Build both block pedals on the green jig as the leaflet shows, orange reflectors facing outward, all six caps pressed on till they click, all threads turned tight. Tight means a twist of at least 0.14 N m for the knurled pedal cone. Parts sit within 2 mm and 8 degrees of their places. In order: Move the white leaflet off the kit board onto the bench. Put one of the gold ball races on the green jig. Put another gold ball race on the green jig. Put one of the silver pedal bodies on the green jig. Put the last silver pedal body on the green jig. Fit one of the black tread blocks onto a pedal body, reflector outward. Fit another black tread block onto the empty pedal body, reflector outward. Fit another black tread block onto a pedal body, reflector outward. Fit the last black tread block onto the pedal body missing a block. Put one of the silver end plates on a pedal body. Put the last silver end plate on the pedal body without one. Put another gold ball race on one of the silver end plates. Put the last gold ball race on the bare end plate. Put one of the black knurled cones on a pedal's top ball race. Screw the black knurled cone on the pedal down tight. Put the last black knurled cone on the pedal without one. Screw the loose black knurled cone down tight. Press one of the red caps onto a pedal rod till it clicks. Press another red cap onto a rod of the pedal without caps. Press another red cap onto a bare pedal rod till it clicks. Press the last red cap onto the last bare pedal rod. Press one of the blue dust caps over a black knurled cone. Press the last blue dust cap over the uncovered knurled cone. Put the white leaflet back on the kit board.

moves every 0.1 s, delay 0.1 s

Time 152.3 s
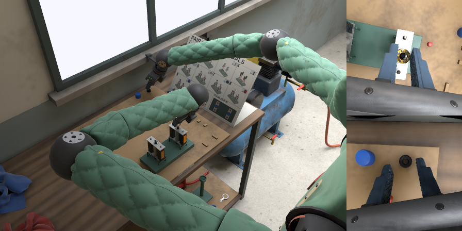C542 R465752589461589523551500586035e596657527 L500728495469589532572500570019e442648381

L500509498
L500507498
L500504499
hold
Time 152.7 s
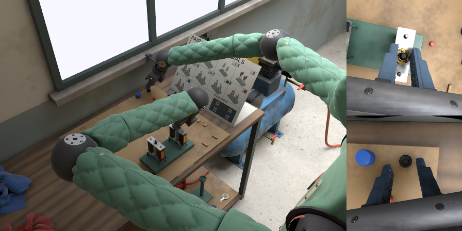C542 R465752589461589523551500586035e596657527 L500731495469589532572500570019e442651381

hold
L500499498500500500510
hold
hold
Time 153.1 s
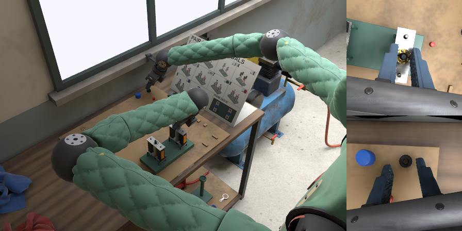C542 R465752589461589523551500586035e596657527 L500732495468589532572500570027e442651381

hold
L500497499
L498490500
L493483501500500500505
L476486505
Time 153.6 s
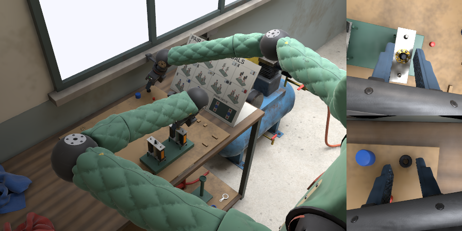C542 R465752589461589523551500586035e596657527 L500731495468589532572500570029e442650381

L459495510
L448502512
L448506512
L448508512
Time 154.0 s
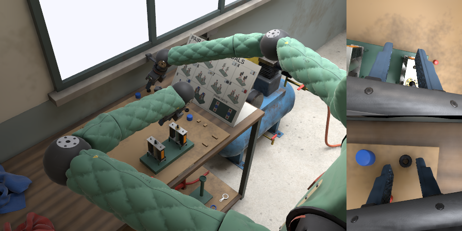C542 R465752589461589523551500586035e596657527 L485728499468589532572500570034e439648376

L449508512
L449509512
L450510512501500500500
L450511511
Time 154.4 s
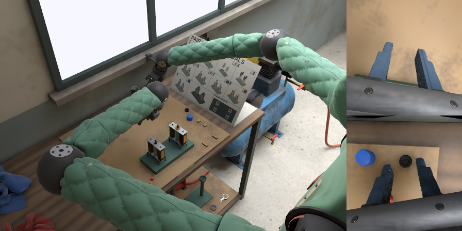C542 R465752589461589523551500586035e596657527 L462733504469589532572500570034e436651372

L450513511
L449515511
L451514511
L450513511
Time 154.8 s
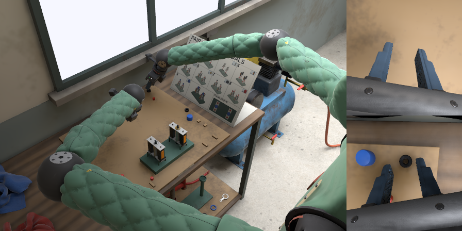C542 R465752589461589523551500586035e596657527 L438740510469590532572500570034e436657371

L450513511
L450512511
L450511511
L452511511
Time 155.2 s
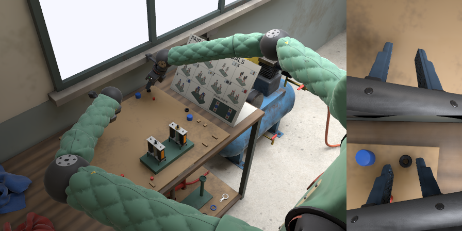C542 R465752589461589523551500586035e596657527 L418745514469590532572500570034e438661373

L453511510
L462509509
L473507506
L486502503
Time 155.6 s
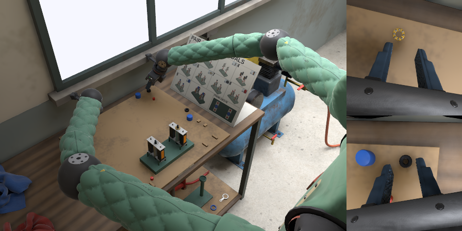C542 R465752589461589523551500586035e596657527 L397752519469590532572500570034e444668382

hold
hold
R498504501 L500505501
R495511504 L498512504501500501500
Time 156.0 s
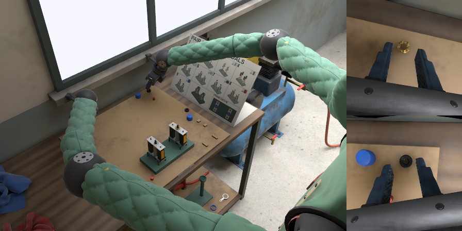C542 R465752589461589523551500586035e596657527 L395752520469589532572500570034e445668382

R494515503 L497515504
R494512502501500501500e475521490 L496511503
R497506501e480516491 L498505501
R499501499 L501501500
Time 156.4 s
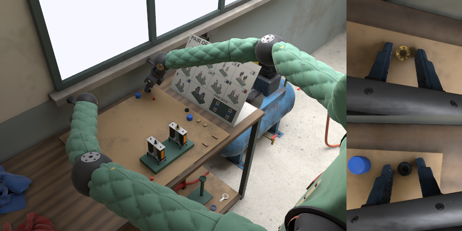C542 R463758592461589523551500586035e592661525 L393758522468589533572500570034e448673386

hold
hold
R500498498500500500465 L500498498500500500466
hold
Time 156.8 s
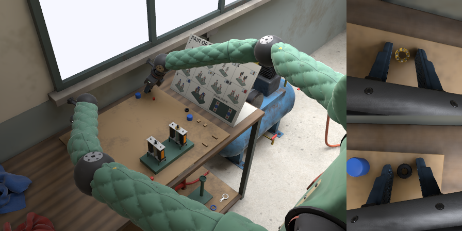C542 R462759592460589523551500586035e591662525 L393759522468589533572500570034e449673387

hold
hold
hold
hold
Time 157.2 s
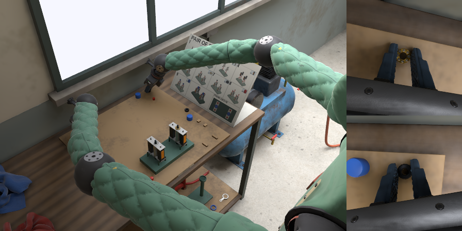C542 R462759592460589523551500586019e591662525 L393759523468589533572500570021e449673387

L501497498
R500497499
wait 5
R501496498
hold
